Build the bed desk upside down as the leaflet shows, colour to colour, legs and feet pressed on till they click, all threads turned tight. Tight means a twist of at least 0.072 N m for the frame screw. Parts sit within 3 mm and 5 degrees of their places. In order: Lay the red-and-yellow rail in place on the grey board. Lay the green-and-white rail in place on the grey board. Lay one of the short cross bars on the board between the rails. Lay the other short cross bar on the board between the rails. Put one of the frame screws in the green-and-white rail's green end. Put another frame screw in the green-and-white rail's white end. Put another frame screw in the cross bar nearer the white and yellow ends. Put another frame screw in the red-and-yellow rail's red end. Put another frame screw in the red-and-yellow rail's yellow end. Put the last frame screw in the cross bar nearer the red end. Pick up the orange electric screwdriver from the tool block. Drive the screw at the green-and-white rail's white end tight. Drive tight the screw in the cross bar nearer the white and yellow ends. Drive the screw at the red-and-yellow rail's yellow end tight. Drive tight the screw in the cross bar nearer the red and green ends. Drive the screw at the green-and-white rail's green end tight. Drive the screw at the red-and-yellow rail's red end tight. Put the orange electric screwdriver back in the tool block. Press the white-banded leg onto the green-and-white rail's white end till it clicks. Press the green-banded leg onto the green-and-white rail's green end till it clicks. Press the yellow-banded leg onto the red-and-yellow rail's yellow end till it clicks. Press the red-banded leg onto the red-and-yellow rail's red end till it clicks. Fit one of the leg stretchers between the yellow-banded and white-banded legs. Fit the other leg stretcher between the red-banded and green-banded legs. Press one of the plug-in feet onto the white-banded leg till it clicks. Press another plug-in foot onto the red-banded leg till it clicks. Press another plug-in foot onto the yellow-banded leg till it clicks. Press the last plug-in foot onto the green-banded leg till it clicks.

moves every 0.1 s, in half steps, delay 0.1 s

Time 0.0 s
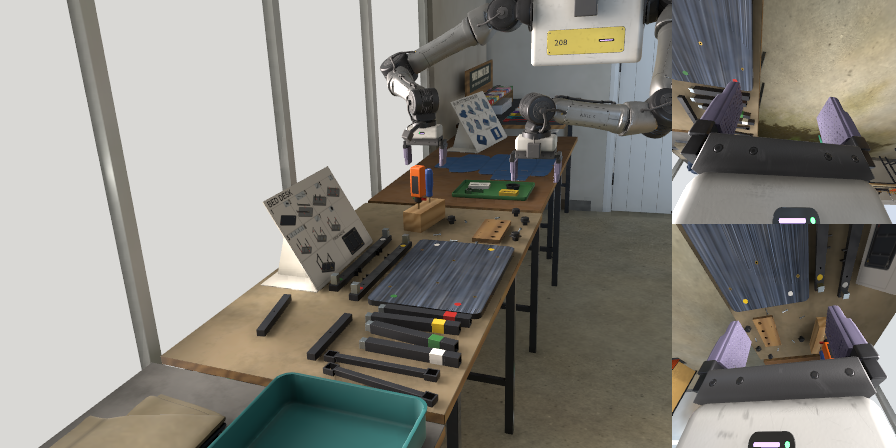C519 R558612700500600500409500542094e549551780 L620613639500600500590500457094e701578646

hold
L510492494
L528482487
L545470477
L555466474e549494470
L551466476e547482459
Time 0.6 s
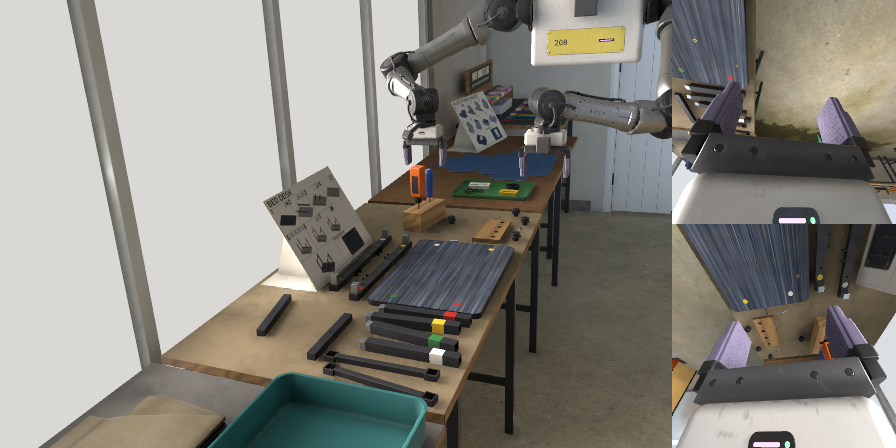C519 R558612700500600500409500542094e549551780 L628608636500600500590500457094e708577642

L541474481e539474459
L522484489e525478471
L508494496
hold
hold
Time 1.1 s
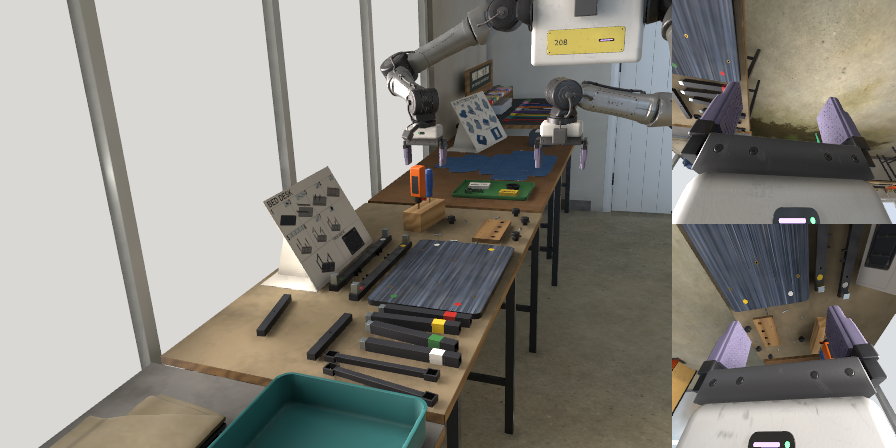C519 R558612700500600500409500542094e549551780 L634604633500600500590500457094e714573636

hold
R500504500 L500504500
R500512500e500514500 L500512500e500512500
R500526500e500526500 L500526500e500526498
R500538500e500538500 L502538500e500540498
R500546500e500544500 L500546500e502544500
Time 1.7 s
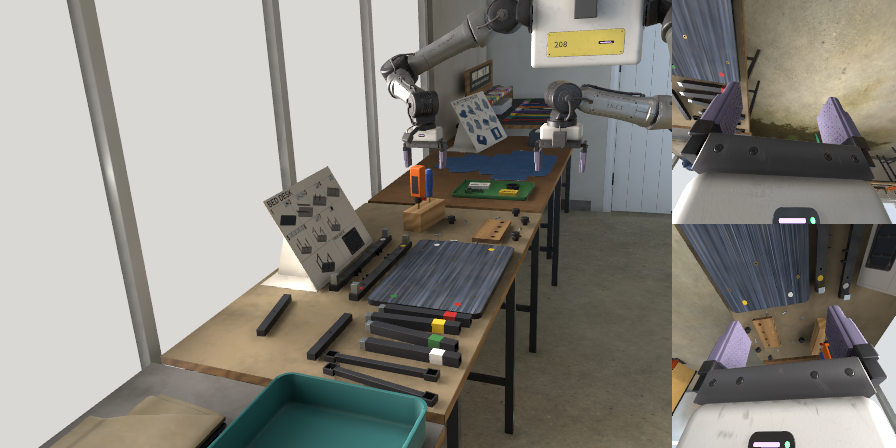C519 R558616700500600500409500542094e549556780 L634608633500600500590500457094e714578636

R500554500e502550500 L500554500e502548502
R502554500e502550500 L500554500e500548502
R500548500e500546500 L500546500e500546502
R500542500e500544500 L500542500e500544500
R498542500e500542500 L500542500e500544500
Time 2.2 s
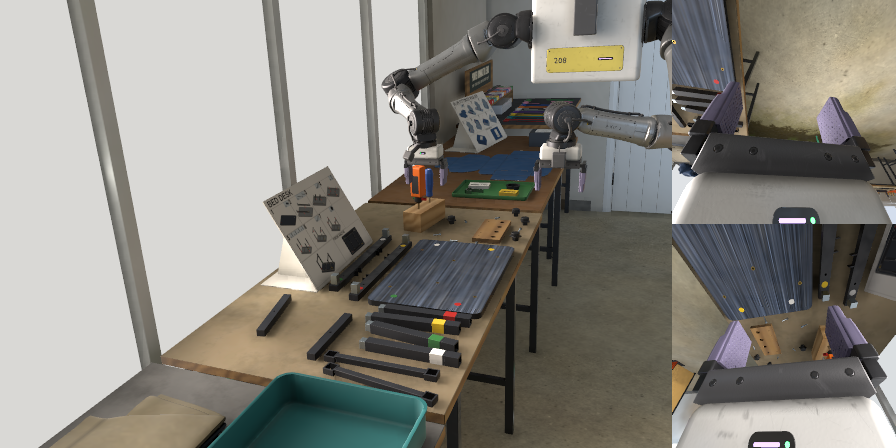C519 R558629700500600500409500542094e549568780 L634621633500600500590500457094e714590637

R500544500e500544500 L500544500e500544500
R500544500e500544500 L500544500e500544500
R500542500e500544500 L500542500e500544500
R500544500e500544500 L500544500e500544500
R500544500e500544500 L500544500e500544500
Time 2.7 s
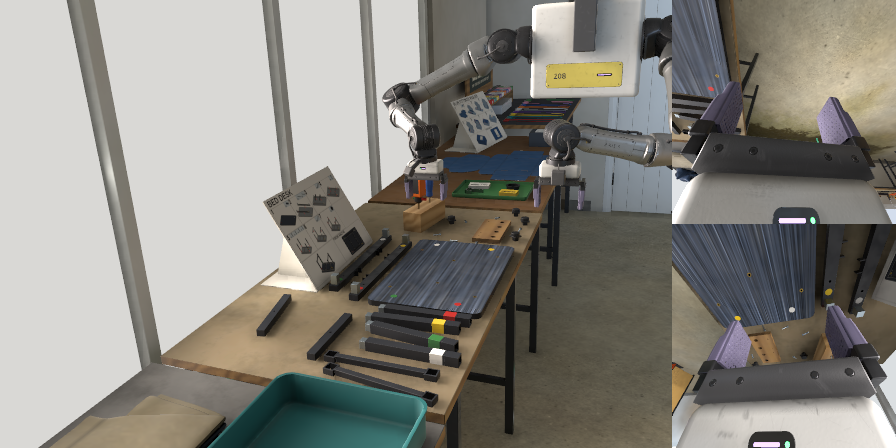C519 R558640700500600500409500542094e549579780 L634632633500600500590500457094e714602637

R500542500e500544500 L500544500e500542500
R500540500e500540500 L500540500e500542500
R500540500e500540500 L500540500e500540500
R500536500e498538500 L500534500e500538498
R500526500e496532502 L500524500e498534496
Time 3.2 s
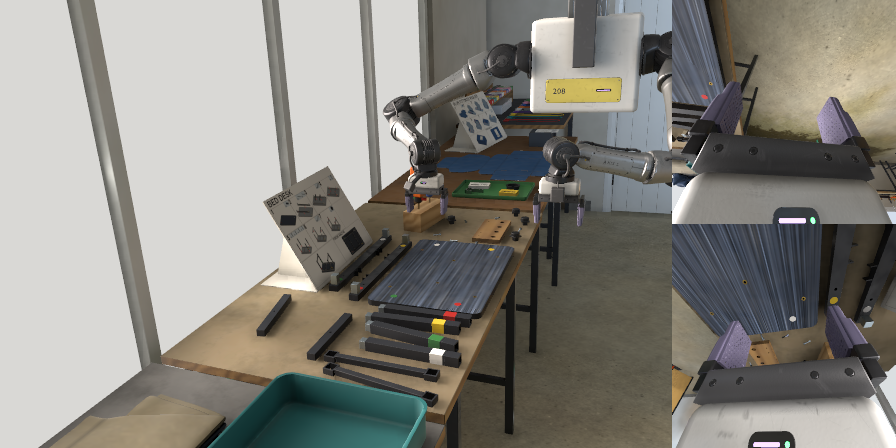C519 R558651700500600500409500542094e549590780 L634643633500600500590500457094e714612637

L500512498
hold
hold
hold
hold
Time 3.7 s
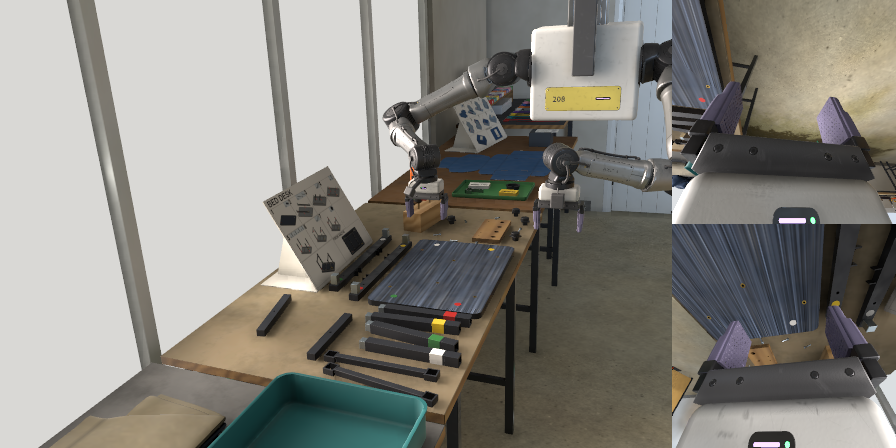C519 R558653700500600500409500542094e549592780 L634645633500600500590500457094e714615636

R478516491500500500460
R453532483502500500460
R429548474502502500460
R415558469500502500460
R407564469500502500463
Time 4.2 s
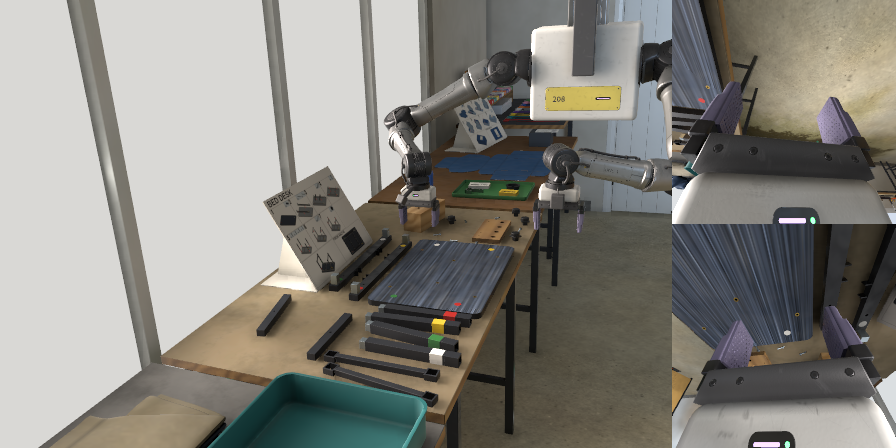C519 R547660696500600501410500543079e550598774 L634645633500600500590500457094e714615636

R407564471
R417556475498502502500
R431548480498502502500 L500500500
R448534486
R464524491
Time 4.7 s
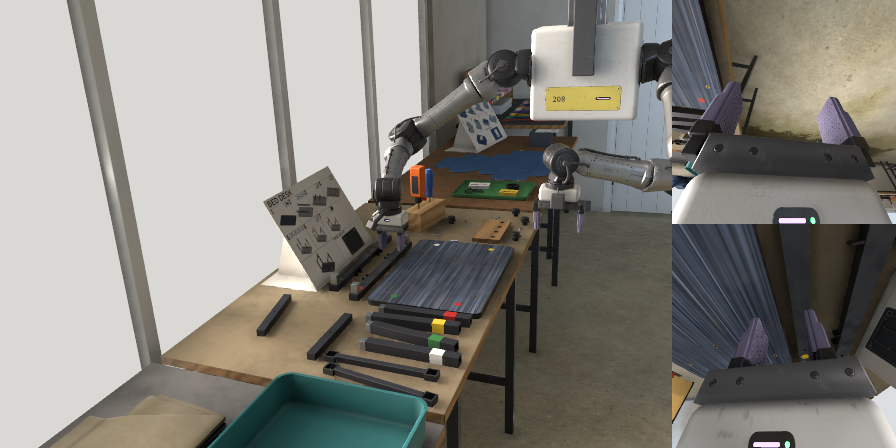C519 R527675690501600501410500544046e553606762 L634645633500600500590500457094e714615636

R476516495
R484510496
R492504498
hold
hold
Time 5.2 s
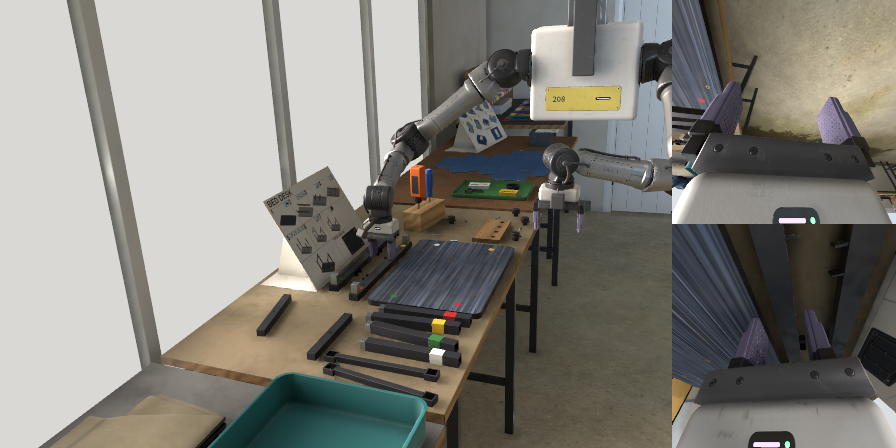C519 R522678689500600501410500544046e553607760 L634645633500600500590500457094e714615636

hold
hold
R500526500
R500548500
R502558500
R500546500
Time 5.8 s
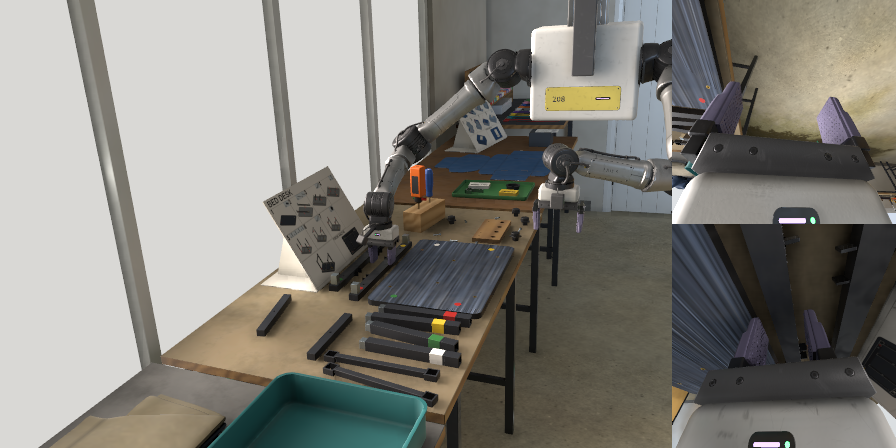C519 R522685689500600501410500544046e555610757 L634645633500600500590500457094e714615636

R500528500
hold
hold
R500500500500500500460
R500500500500500500460
R500500500500500500460
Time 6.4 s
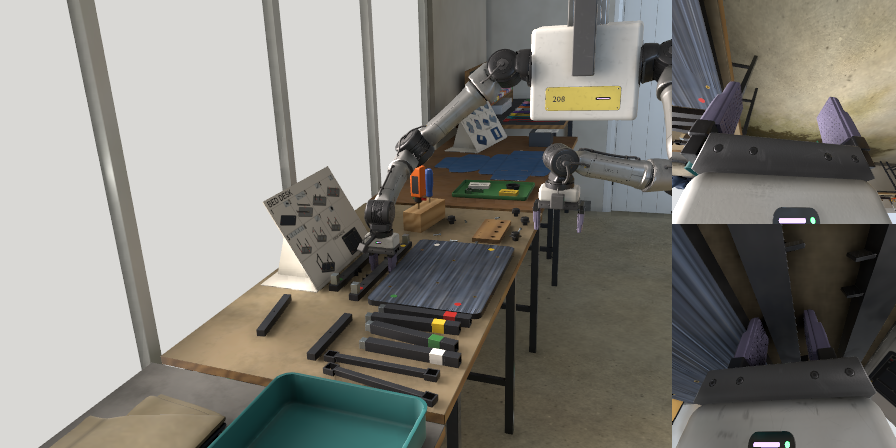C519 R522689689500600501410500544046e556612756 L634645633500600500590500457094e714615636

hold
R500500500500500500461
hold
hold
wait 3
R502470496
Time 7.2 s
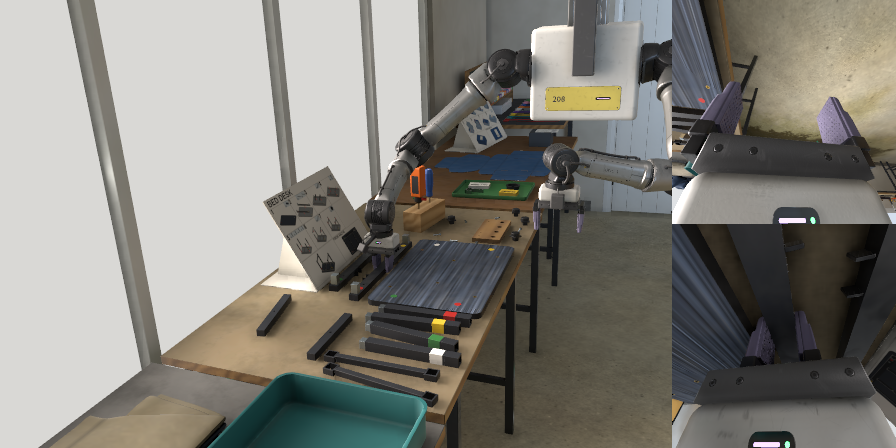C519 R522689689500600501410500544028e556612756 L634645633500600500590500457094e714615636

R512442490
R537432467
R568446444502500500500
R596466429502498498500
R610482429502498498500
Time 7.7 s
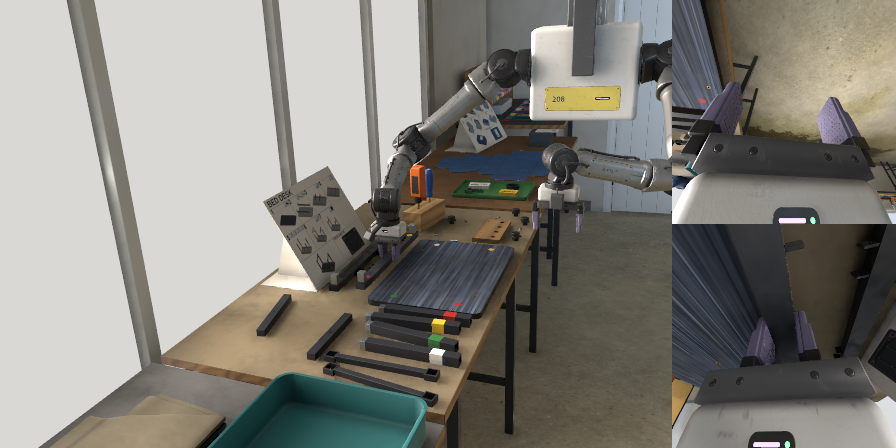C519 R532677681500600502410499544028e556611755 L634645633500600500590500457094e714615636

R616492440502498500500
R620496448500498500500
R624500454
R625504458
R625504460498500500500
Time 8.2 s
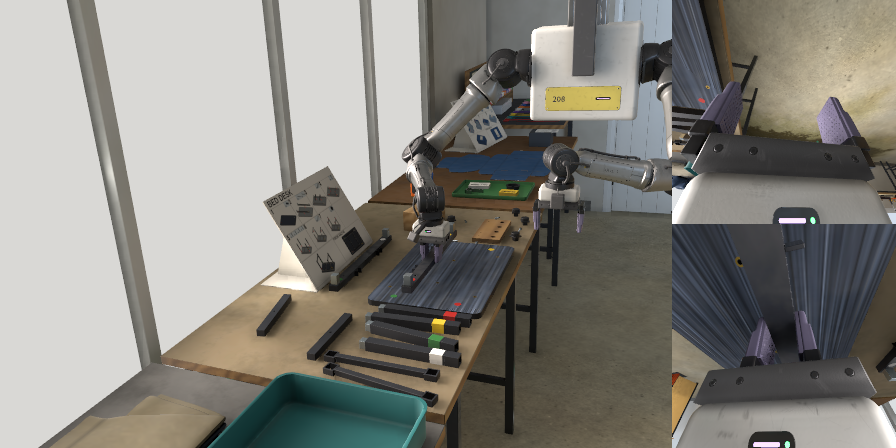C519 R563676667500600502410499543028e564620746 L634645633500600500590500457094e714615636

R621504462
R611506465498498500500
R593508469498498500500
R561516480
R532524491e516510487
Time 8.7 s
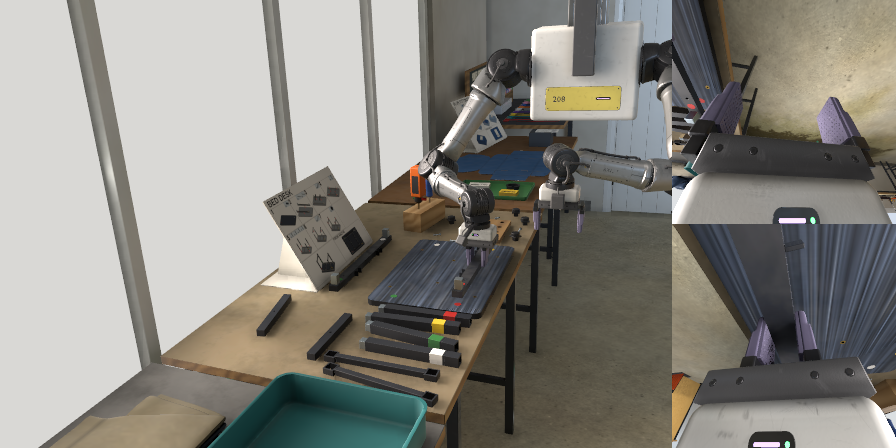C519 R591678658500600500410499543028e575628737 L634645633500600500590500457094e714615636

R512524498
R502516498
R500508498
hold
hold
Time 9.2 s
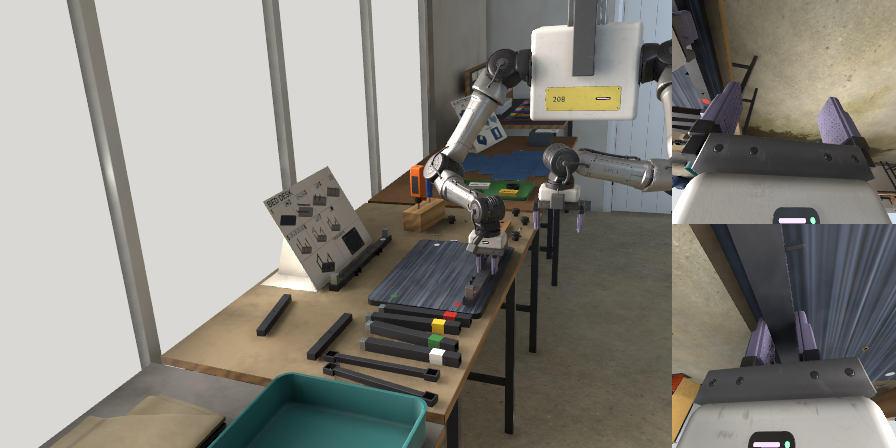C519 R594683657500600501410500543028e577629736 L634645633500600500590500457094e714615636

hold
hold
R498502502
R498508502500500498500
R498510502
R500506500
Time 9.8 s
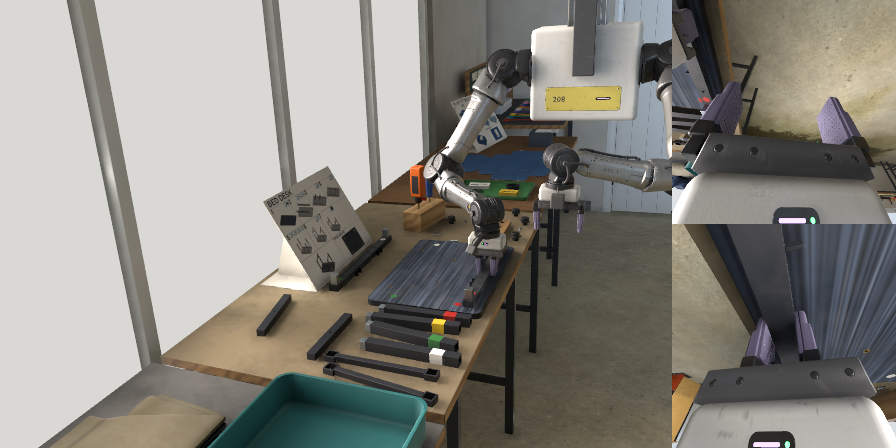C519 R594684658501600501410500543028e577629737 L634645633500600500590500457094e714615636

R500502500
R500500500
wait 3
R500494500
R500492498
hold
hold
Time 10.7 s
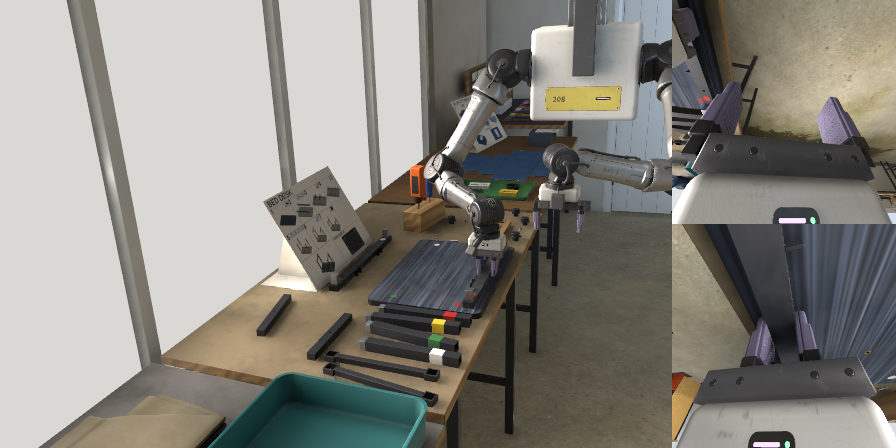C519 R594684658501600501410500543028e577629737 L634645633500600500590500457094e714615636

R500502500
R500504500
R500504500
hold
hold
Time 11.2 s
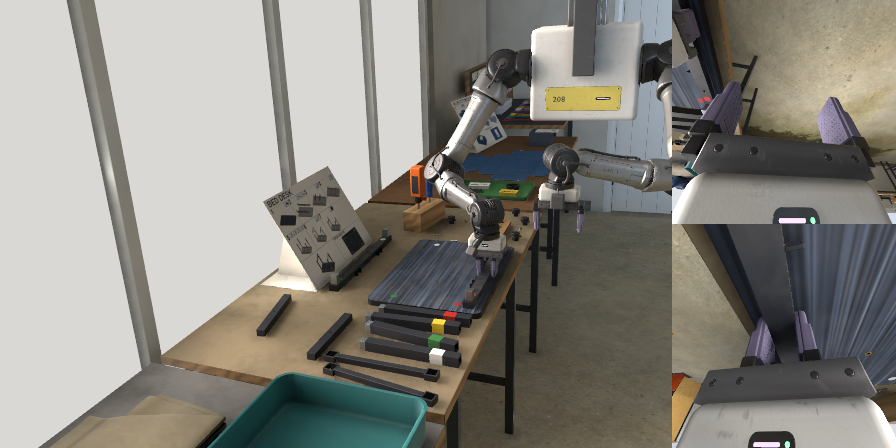C519 R594685657500600500410500543028e577629737 L634645633500600500590500457094e714615636

hold
hold
R500502500500500500519
hold
hold
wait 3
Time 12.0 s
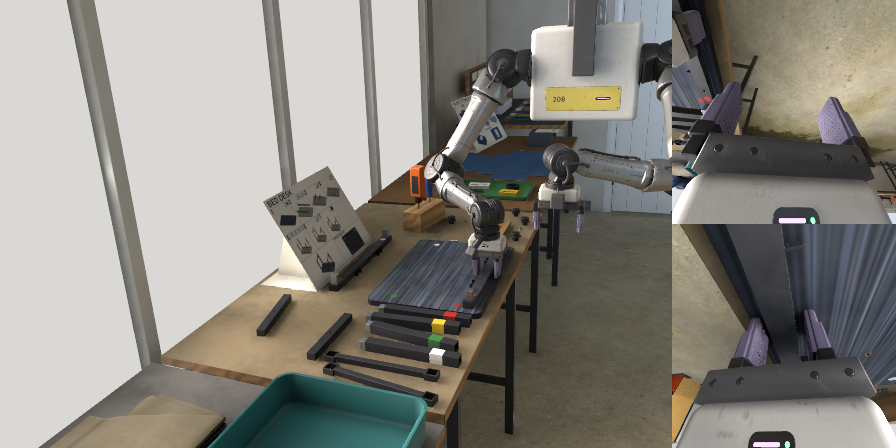C519 R594685657500600500410500543047e577629737 L634645633500600500590500457094e714615636

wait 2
R498472502500498500500
R494442506500496500500
R477418519498484500500
R463412537498472500500
R450408552498466502500
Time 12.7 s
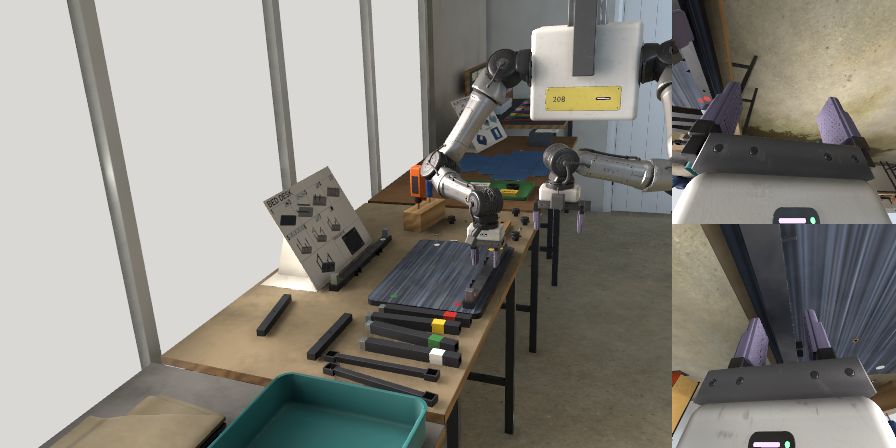C519 R591673660500600499407501536047e570624741 L634645633500600500590500457094e714615636

R446406558498464502500
R446408564498466500500
R448410570498470498500
R450412574500474498500
R452412575500476500500
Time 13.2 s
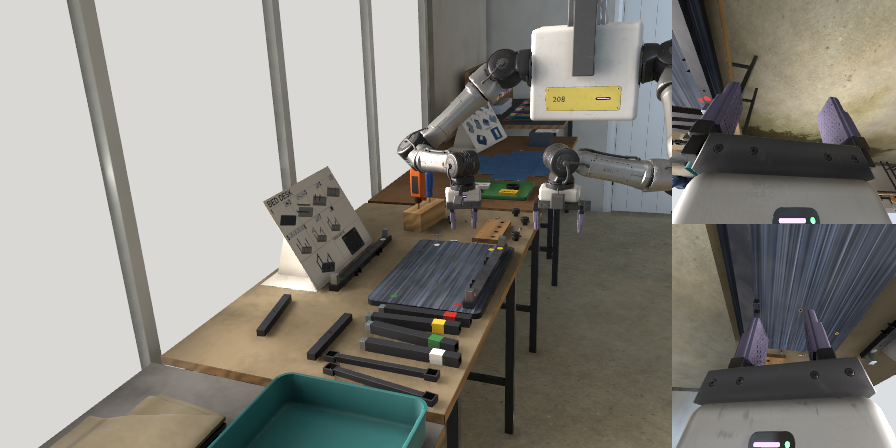C519 R578649676500600497400501508047e553607758 L634645633500600500590500457094e714615636

R452410573500476500500
R454408573500476500500
R458404571502474500500
R464402567504472500500
R470404559504470500500
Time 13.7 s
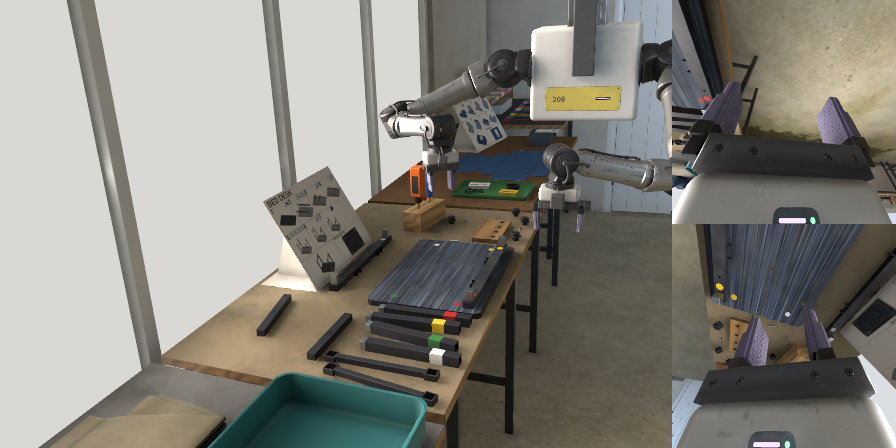C519 R566625695500600498401500485047e543580776 L634645633500600500590500457094e714615636

R478412551504472500500
R485430540502478500500
R491452528502484500500
R496476514502490500500
R500492504
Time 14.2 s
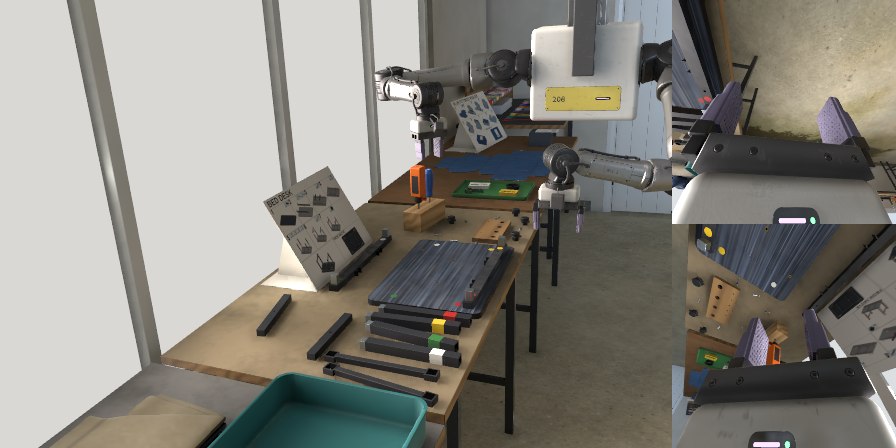C519 R561607706500600500406500465047e541559785 L634645633500600500590500457094e714615636

hold
hold
hold
B500500497
B501500492
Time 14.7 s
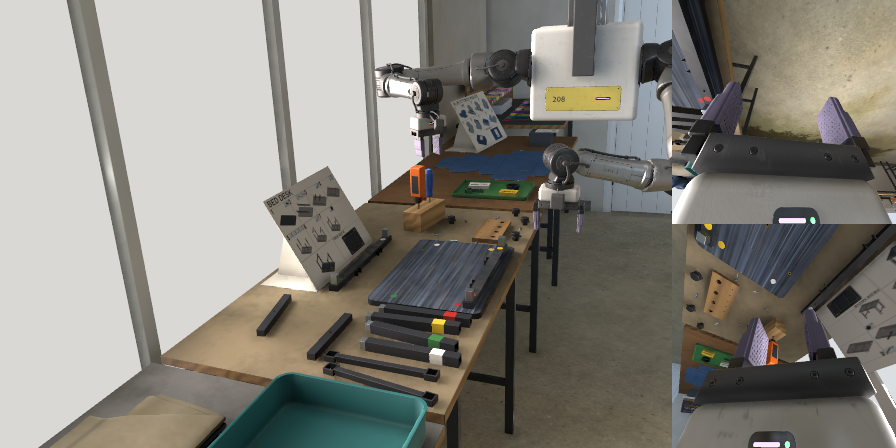C519 R561606706500600500406500465047e542559785 L634645633500600500590500457094e714615636

B503500486
B504500481
B505500475
B506500469
B508501463
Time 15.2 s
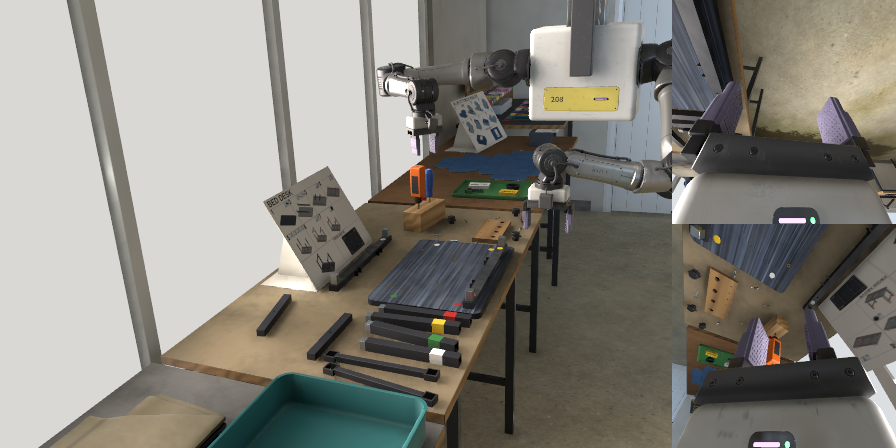C519 R559606714500600500404500472047e545559794 L625645636500600500587500450094e705615633

B509501458
B510501453
B512501448
B513502443
B515503438
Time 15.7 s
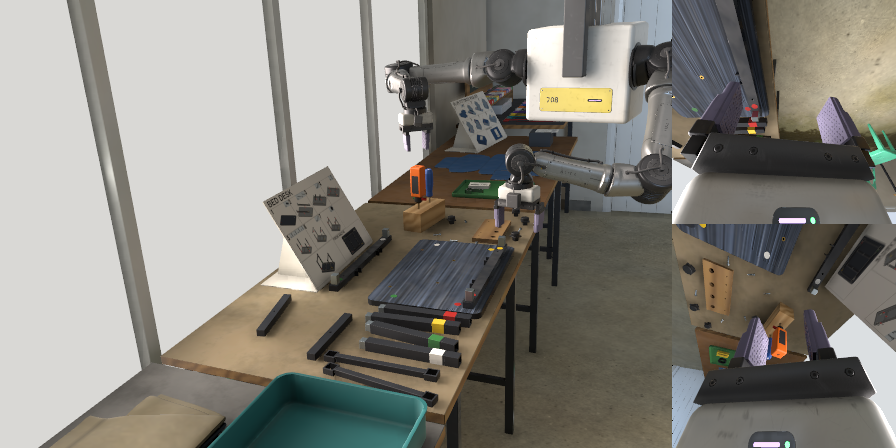C519 R554606731500600500401500489047e554559813 L606645643500600500577500436094e684615626

R500500500 B516504434
B518506430
B519507427
B520508424
B521510421
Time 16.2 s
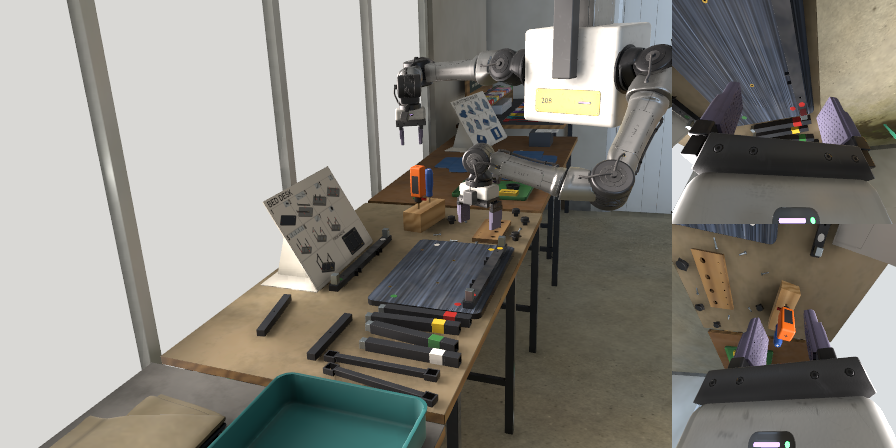C519 R554606755500600500401500515047e575558834 L582645656500600500558500419094e654615620

B521512418
B522514415
B522515413
B522517412
B521520411
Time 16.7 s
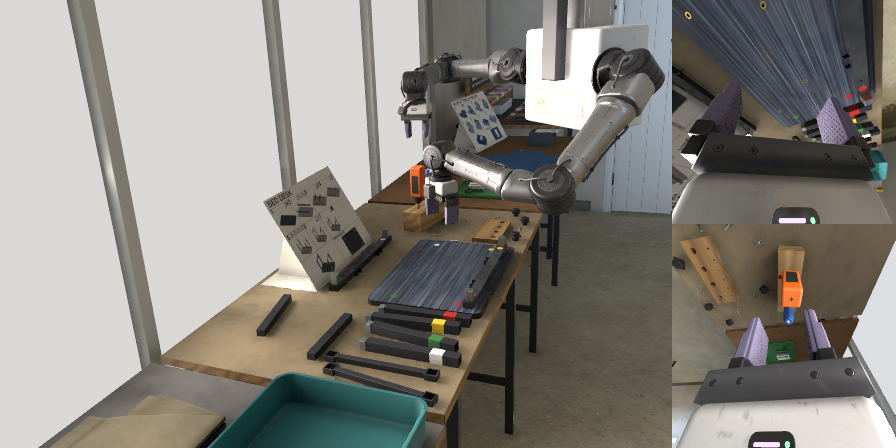C519 R564606780500600500410500544047e608558848 L561645677500600500531500405094e618615621

B520522410
B519523410
B518523410
B516524410
B513525410
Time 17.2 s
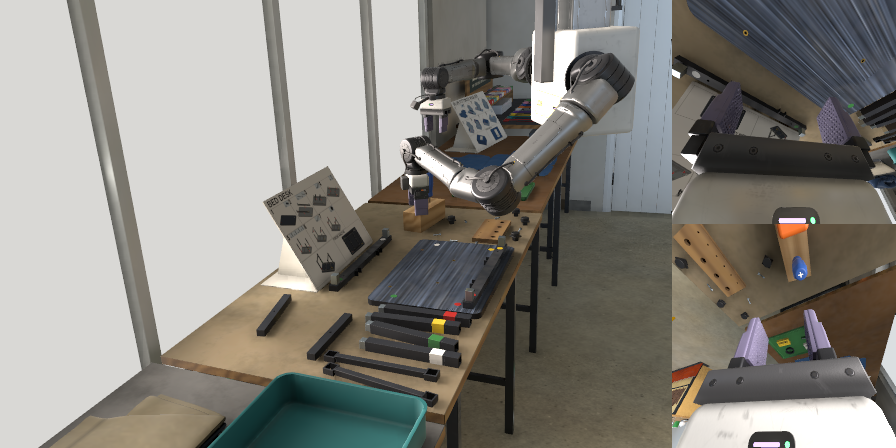C519 R585606797500600500429500570047e649558848 L549645701500600500499500400094e586615630

L503500499 B511526411
B510525413
B508525415
B506524417
B504523420
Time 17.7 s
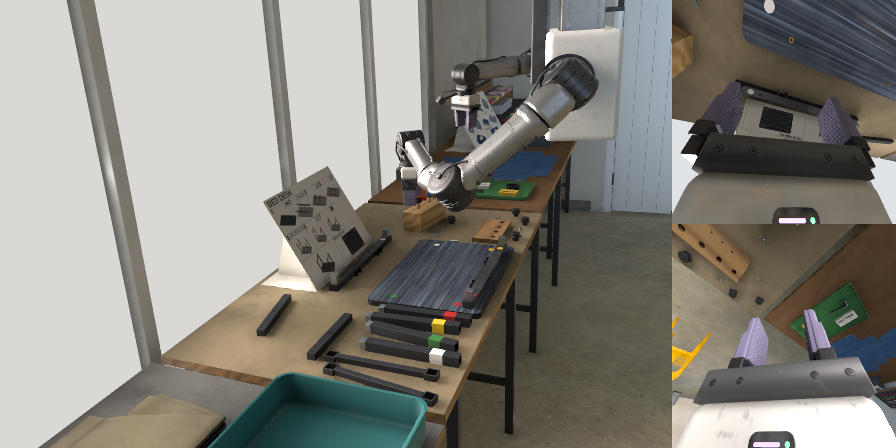C519 R615606805500600500454500589047e691558834 L551645724500600500468500405094e564615645

B503522423
B502520426
B500518430
B499516434
B499515438
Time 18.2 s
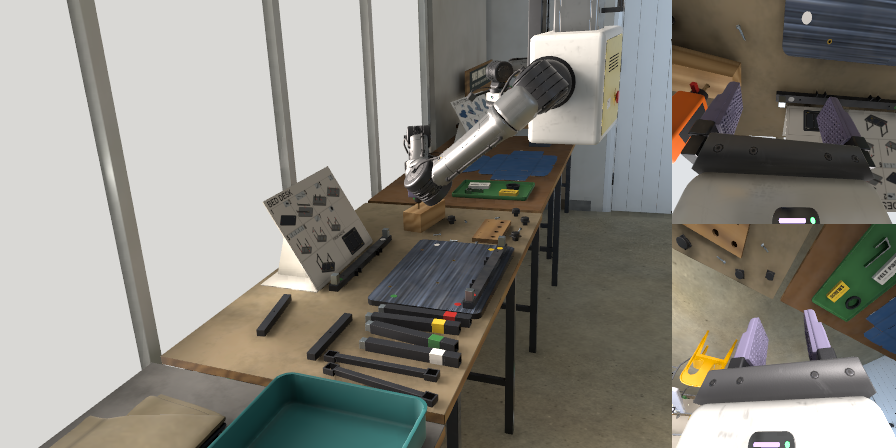C519 R644606804500600500479500598047e725558812 L561645742500600500445500417094e553615663

B498513442
B497512447
B498510452
B498509457
B498507462
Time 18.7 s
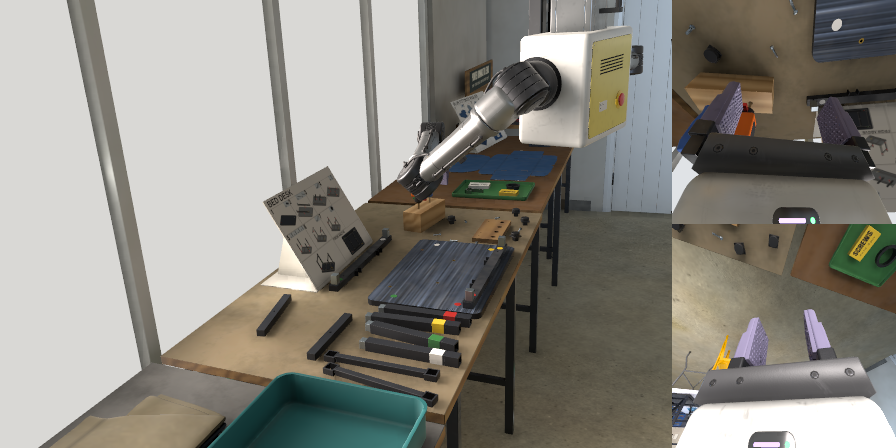C519 R665606799500600500497500600047e746558792 L573645754500600500430500428094e550615677

B498506467
B498504473
B498503479
B499503485
B500502491
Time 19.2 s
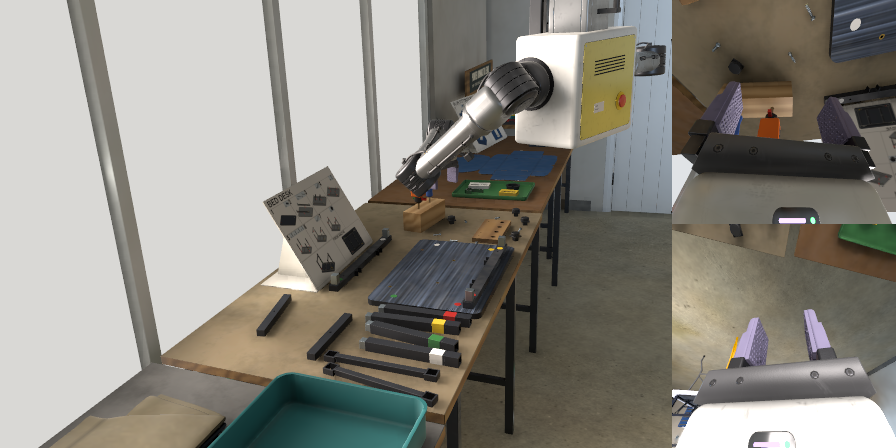C519 R676606795500600500506500600047e756559780 L580645759500600500424500435094e550615684

hold
hold
hold
hold
hold
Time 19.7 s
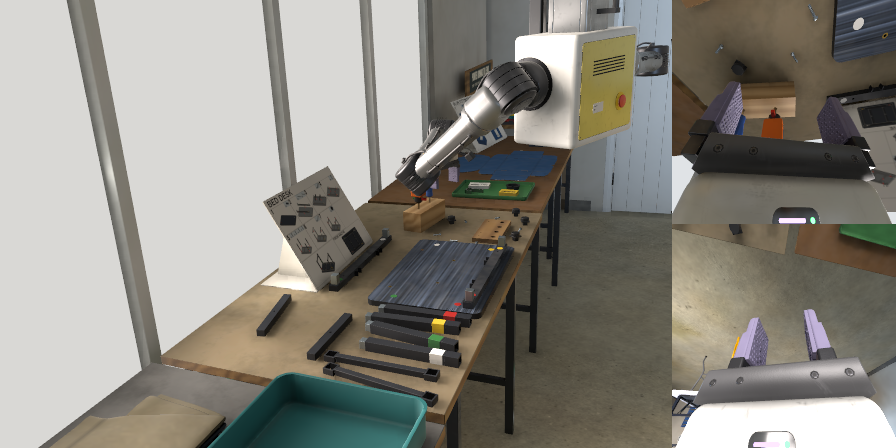C519 R676606795500600500507500600047e757559780 L580645759500600500424500436094e550615685

E506500
E522500
E547500
E575500
E604499
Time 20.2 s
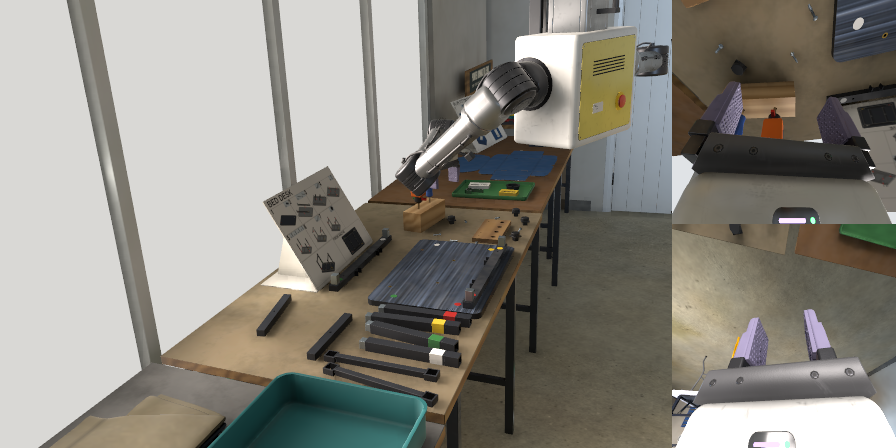C519 R676606795500600500507500600047e757559780 L580645759500600500424500436094e550615685

E628499
E649499
E665499
E675499
E679499
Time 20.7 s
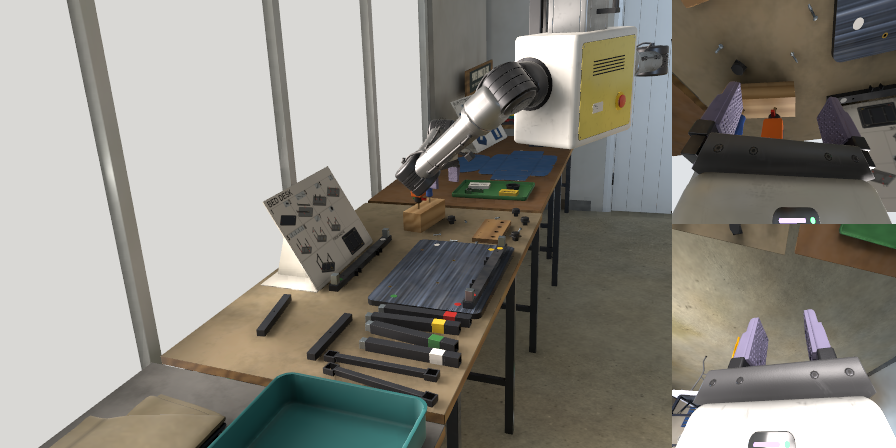C519 R676606795500600500507500600047e757559780 L580645759500600500424500436094e550615685

E678499
E670499
E656499
E637499
E613500
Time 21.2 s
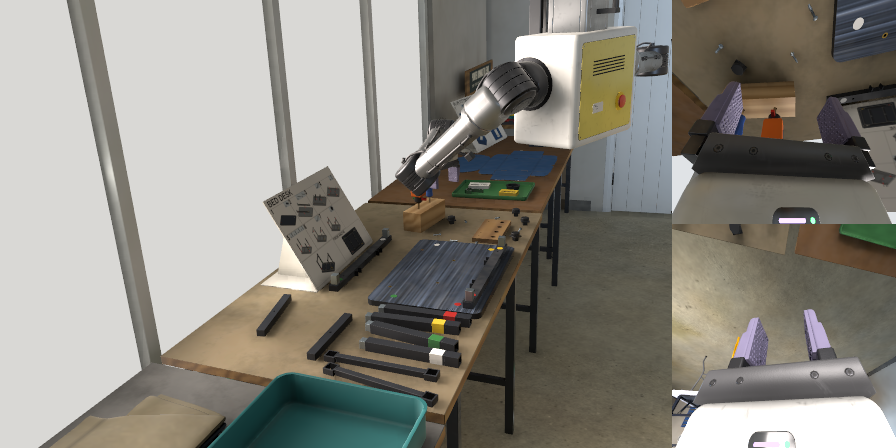C519 R676606795500600500507500600047e757559780 L580645759500600500424500436094e550615685

E586500
E555500
hold
hold
hold
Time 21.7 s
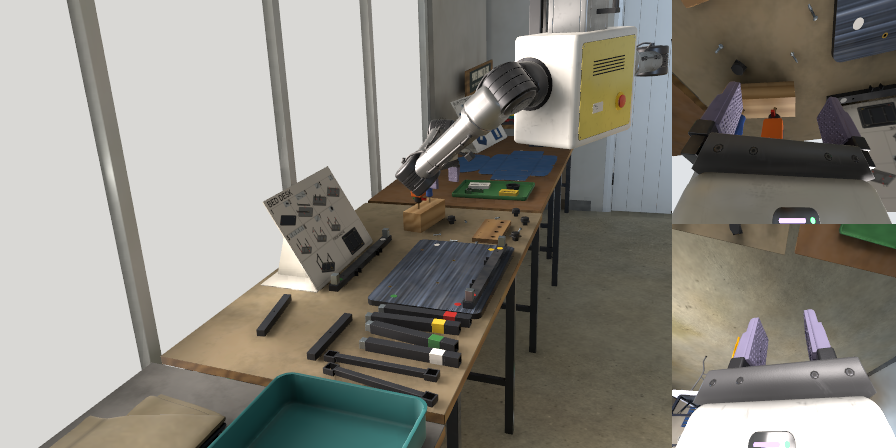C519 R676606795500600500507500600047e757559780 L580645759500600500424500436094e550615685

hold
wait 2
L496502498500502500460
L479510487500510500460
L457522472500520500460
L431534453500530500500
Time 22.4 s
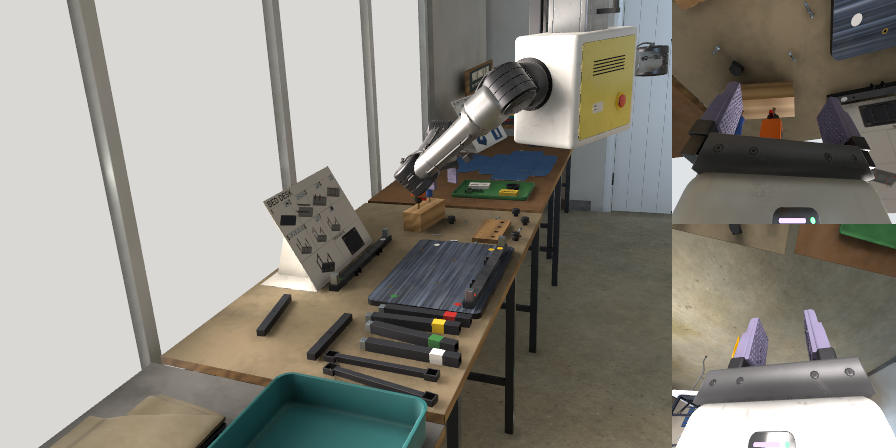C519 R677606795500600500507500600047e757559780 L576647757500600500419500441089e547615681

L416542443502538500460
L409544436502542500466
L407542434500542500500
L407540434500542500500
L405540434500542500500
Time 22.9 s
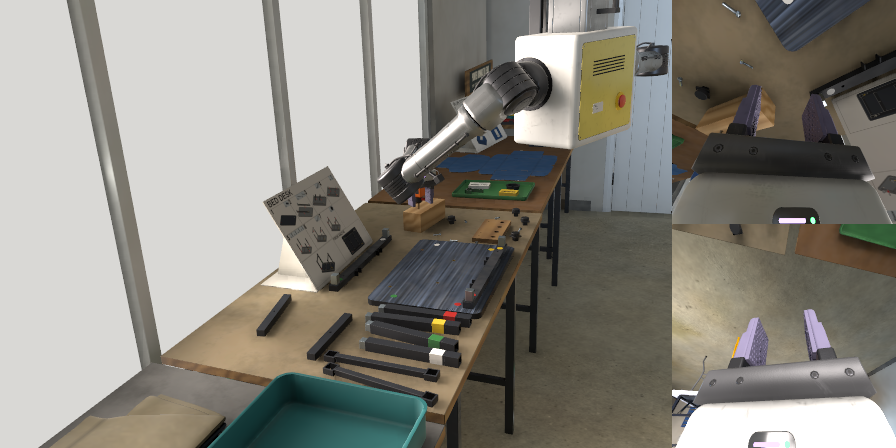C519 R676606795500600500507500600047e757559780 L553658740500600501404500473046e533612661

L406542432500540500500
L406542432500540500500
L408540432500542500500e468470434
L405538434500542502500
L405538434500540502500
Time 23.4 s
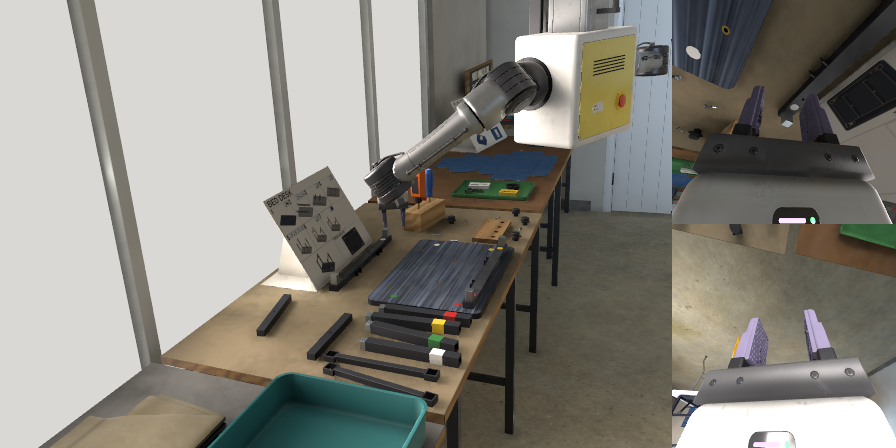C519 R676606795500600500507500600047e757558780 L529669723500600501401500510046e525606643

L409538434500540500500
L421532440498536500500
L434526451498530502500
L452518466500522502500
L469514476500516500500
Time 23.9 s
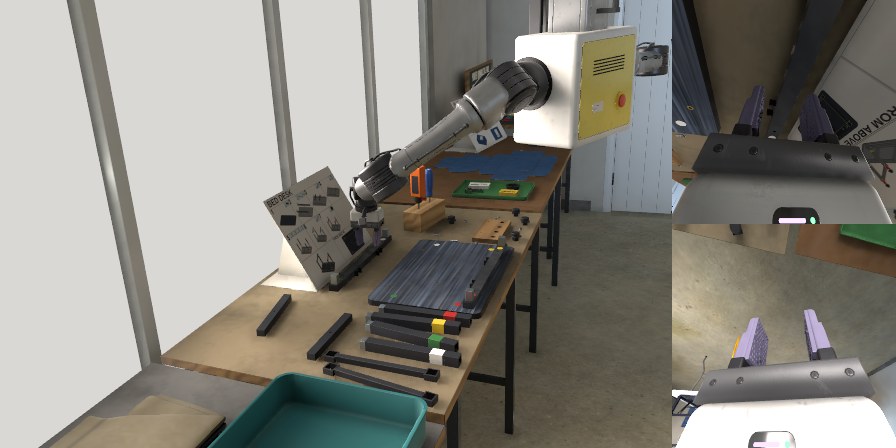C519 R676606795500600500507500600047e757558780 L510676709500600500408500538046e522602633

L480508485500510500500
L487506490500506500500
L493502495500504500500
hold
hold
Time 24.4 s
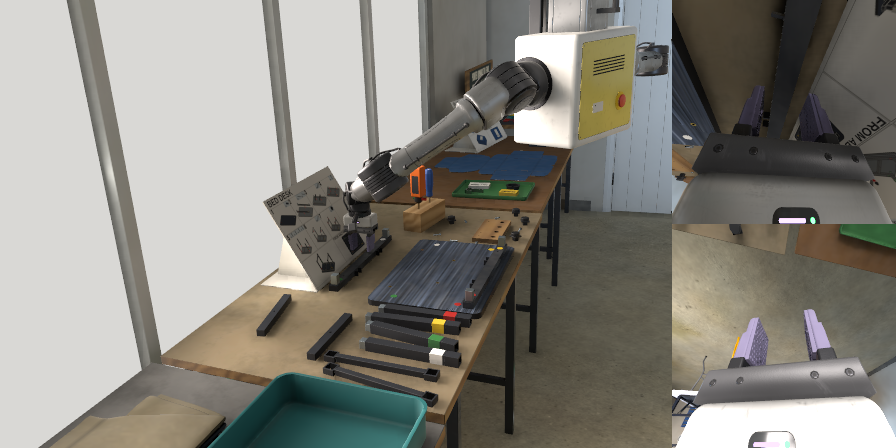C519 R676606795500600500507500600047e757559780 L507678706500600500410500544046e522601632

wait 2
L500524502
L500548502
L502558500
L502548500
L500528500
